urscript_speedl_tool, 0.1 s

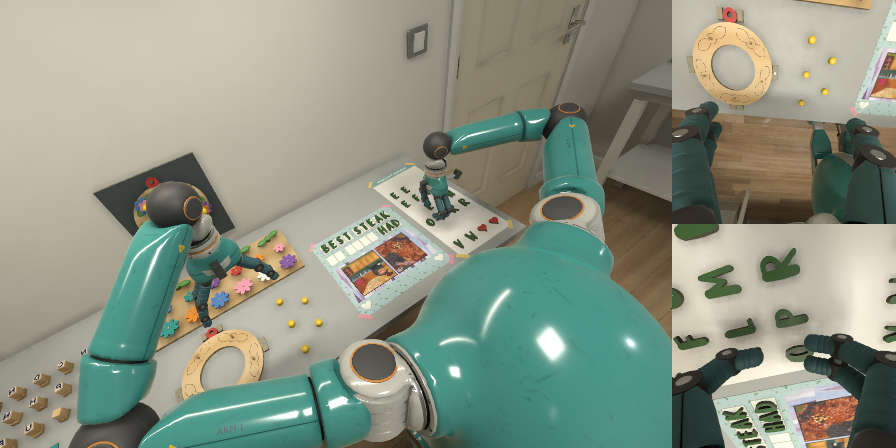R 193 690 717, 1 100 -1, 35 -1 -94, 37, tips 0 -28 130, 12 26 131, -12 26 131. L -274 482 332, 1 100 0, 83 -1 56, 126, tips 0 75 145, 12 -74 147, -12 -74 147. Base. Camera 717, -12 69 71, 99 17 0

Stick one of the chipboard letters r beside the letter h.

speedl(in_tool([0.175, 0.004, 0.020, 0.00, 0.00, 0.00]), a=5) # right
rq_move(181) # right
set_thumb([0.000, 0.000, 0.000]) # right
set_index([0.000, 0.000, 0.000]) # right
set_middle([0.000, 0.000, 0.000]) # right
speedl(in_tool([0.000, 0.000, 0.000, 0.00, 0.00, 0.00]), a=5) # left
rq_move(0) # left
set_thumb([0.000, 0.000, 0.000]) # left
set_index([0.000, 0.000, 0.000]) # left
set_middle([0.000, 0.000, 0.000]) # left
set_base([0.000, 0.000, 0.00])
